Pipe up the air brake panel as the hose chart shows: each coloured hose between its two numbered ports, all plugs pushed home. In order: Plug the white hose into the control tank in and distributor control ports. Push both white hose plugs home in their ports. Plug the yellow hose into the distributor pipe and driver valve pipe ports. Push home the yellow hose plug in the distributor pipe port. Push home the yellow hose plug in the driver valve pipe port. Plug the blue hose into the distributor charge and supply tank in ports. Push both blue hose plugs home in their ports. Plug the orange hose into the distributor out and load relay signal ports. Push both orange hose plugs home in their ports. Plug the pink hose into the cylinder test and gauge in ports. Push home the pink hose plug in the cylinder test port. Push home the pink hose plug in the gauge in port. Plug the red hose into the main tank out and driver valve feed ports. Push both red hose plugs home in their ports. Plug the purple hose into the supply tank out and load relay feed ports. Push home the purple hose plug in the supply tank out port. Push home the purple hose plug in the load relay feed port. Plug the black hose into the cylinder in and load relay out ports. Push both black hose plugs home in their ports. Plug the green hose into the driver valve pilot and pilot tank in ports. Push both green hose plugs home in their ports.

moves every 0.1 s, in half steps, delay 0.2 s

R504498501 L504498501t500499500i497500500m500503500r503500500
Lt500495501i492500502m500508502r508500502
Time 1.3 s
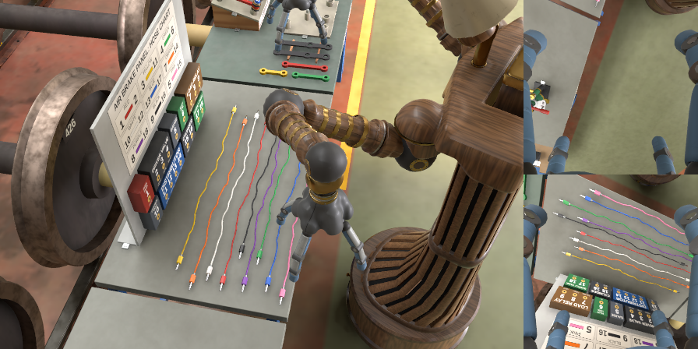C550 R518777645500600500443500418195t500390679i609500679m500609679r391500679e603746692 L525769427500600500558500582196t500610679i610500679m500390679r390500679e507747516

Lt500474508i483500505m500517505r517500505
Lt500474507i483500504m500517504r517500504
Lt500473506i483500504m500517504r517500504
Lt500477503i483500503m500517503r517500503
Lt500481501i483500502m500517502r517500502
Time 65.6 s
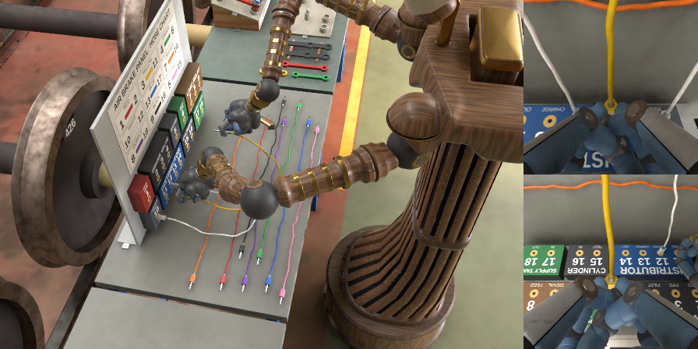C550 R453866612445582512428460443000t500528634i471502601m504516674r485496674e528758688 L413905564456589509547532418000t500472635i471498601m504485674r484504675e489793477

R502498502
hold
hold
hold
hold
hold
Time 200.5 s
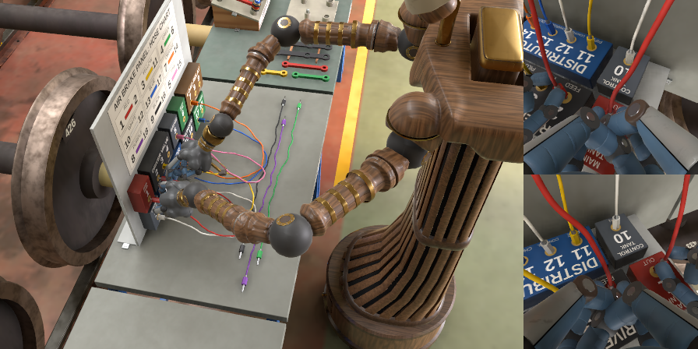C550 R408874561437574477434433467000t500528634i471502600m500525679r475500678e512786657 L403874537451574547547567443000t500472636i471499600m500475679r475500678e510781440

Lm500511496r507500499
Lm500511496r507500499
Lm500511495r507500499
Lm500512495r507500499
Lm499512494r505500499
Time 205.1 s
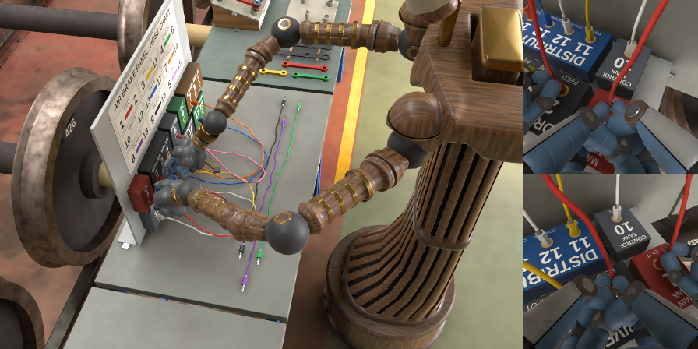C550 R403873563437574477434433467000t500527632i471502601m503514677r488498681e511786655 L398873537451574547547567443000t500473633i471498600m502485676r485502680e508782442

Lm500493500r493500500
Lm500493500r494499501
Lt500493486m499494501r496499500
Lm498497502r498498499
Lr498498499
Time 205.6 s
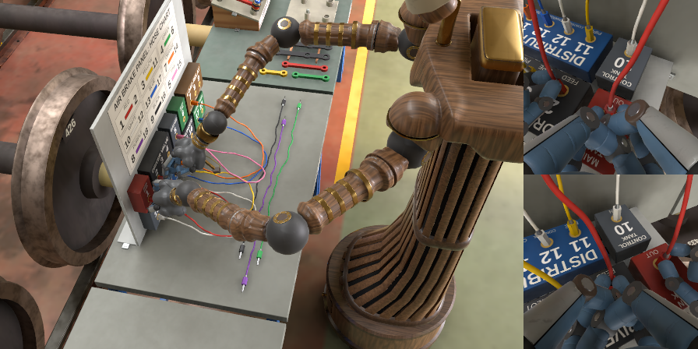C550 R403873563437574477434433467000t500527633i471502600m503514677r488498681e511786655 L398873538451574547547567443000t500472635i471499600m502475676r475502681e508782442

Lr498499499
hold
Lm500500501
hold
Rm500507501r493500501 Lr500500499
hold
Rm500507500r493500501
Rt500507488m500507500r493500501
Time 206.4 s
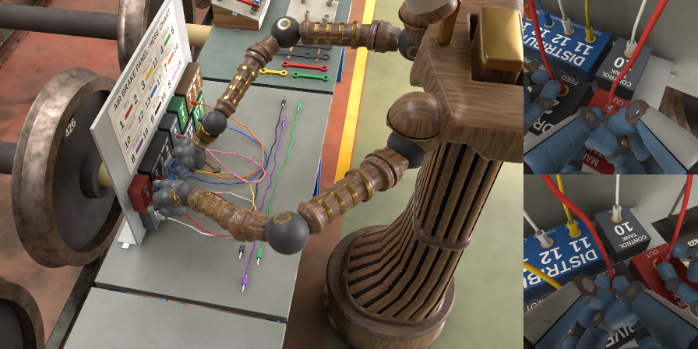C550 R403873563437574477434433467000t500527633i471502600m503515677r487498680e511786655 L398873538451574547547567443000t500472636i471499600m500472679r473500679e508782442

Rm499507500r493501501
Rt500507488m498507500r493501500
Rm499507500r493501500
Rm499505501
Rm499503502r497501499
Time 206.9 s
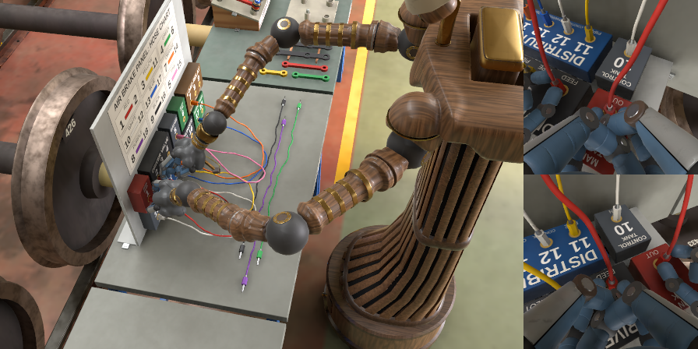C550 R403873563437574477434433467000t500528636i471502600m502524676r477499681e511786655 L398873537451574547547567443000t500472635i471498600m500472679r473500679e508782442

Rm498500502r496501499
Rm499499501r494501499
hold
Rr496499499
R507496503r499498500 L506496501
R522484506500502500500r502496501 L515486495
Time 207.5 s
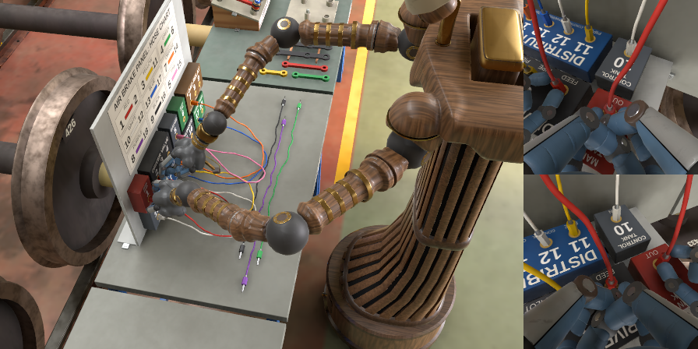C550 R403873562437574477434433466000t500528634i471502600m501528678r471501679e511786655 L398873537451574547547567443000t500472634i471498600m500472679r473500679e508782442

R543468509500504500500r507495500e504474518 L528472486498498500500e512476487
R568456504502510498500r505498500e504462518 L548462477498492498500e520450479
R588452500503520495500r501501500e504462507 L566456474497486497500e530454469
R596458492505526493500r498503500e498464490 L577460476495480497500e537478463
R596470492506532491500e495470475 L581468477493476495500e536494466
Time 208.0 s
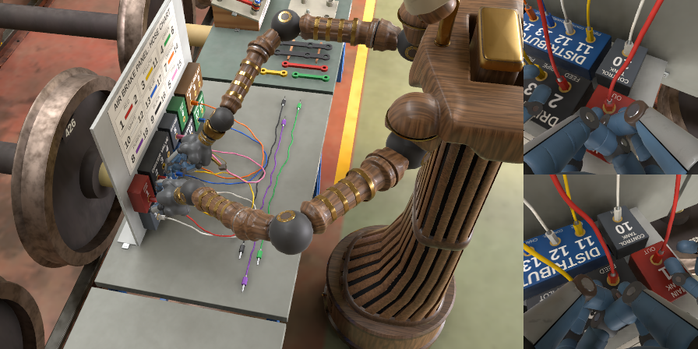C550 R411868564436575480432434469000t500528636i471502600m501527678r475497679e512780660 L403869534450574545549567444000t500472635i471498600m500472679r473500679e511775438

R591482503508534488500e494476471 L576480482492472493500e526498476
R587494522508536488500e495484478 L566492484492470493500e516502486
R578506549508534490500e499494496 L556500486491470494500
R570518569508532490500e502502510 L552506485491470494500
R562526581506530491500e507502521 L546512486491470494500
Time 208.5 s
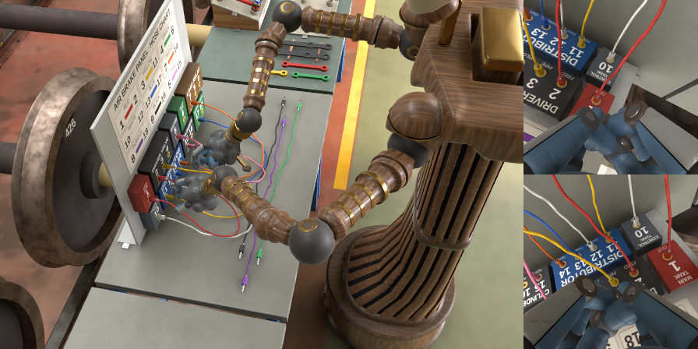C550 R437861565440580502421440488000t500528635i471502600m501527678r473500679e512771658 L424861527444578528564562454000t500472634i471498600m500472679r473500679e522771428

R557530584506528491500e508506529 L543518483491470494500
R553528585506528491500e509510533 L537522480491470494500
R551528585506528491500e509514533 L533526481491470494500
R553532585506528491500e511516534 L533530481491470494500
R551532585507528492500e511518532 L531532481491470494500
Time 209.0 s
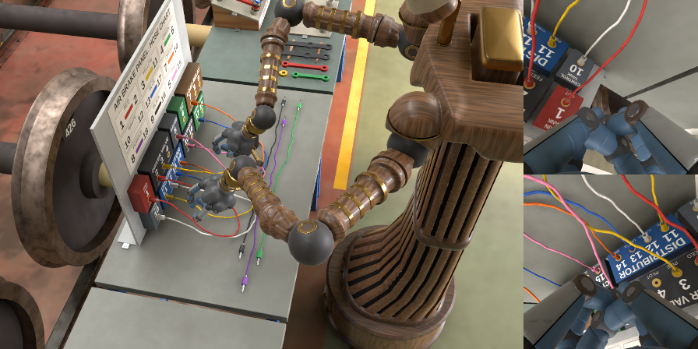C550 R454867587449583521416447507000t500528636i471502600m501527678r473500679e515771667 L435866520444583506578555469000t500472636i471498600m500472679r473500679e521773429

R551532587507528492500e514514538 L528534480491470494500
R551530585506528491500e514514536 L529532482491470494500
R553530587506526491500e516518537 L529534482491470494500
R553530587505526493500e519516539 L526532480491470494500
R553532585505528493500e521522541 L528534480491470494500
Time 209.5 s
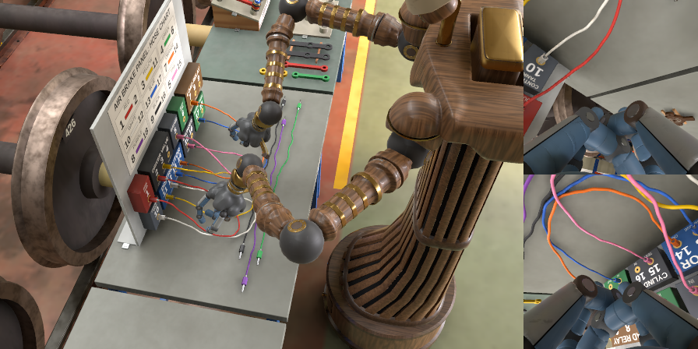C550 R468876611463585537416452527000t500528635i471502600m501527678r473500679e519775678 L443875514450585484586549489000t500472634i471498600m500472679r473500679e515779434

R551530585507528492500e523522542 L529534482491470494500
R551530585506526491500e523520542 L528536480491470494500
R549526586506526491500e525512542 L528534478491470494500
R551532585505526493500e527518541 L532540477491470494500
R551538585505526493500e529524541 L535546472491470494500
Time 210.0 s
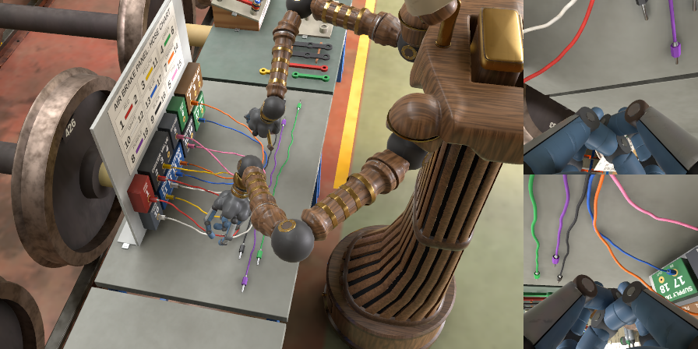C550 R483885635479585548422456545000t500528634i471502600m501527678r473500679e526780691 L451885507462585465589544511000t500472636i471499600m500472679r473500679e510787440

R548538582505526493500e529524539 L535546470491470494500e490524512
R547546578505524493500e530532535 L540554467492470493500e499552513
R544556574505522493500e527536531 L540558467493474495500e507562505
R541560569505520495500e526540525 L540560467493478497500e507552505
R535556558503518497500e520538518 L535550470495484497500e509540502
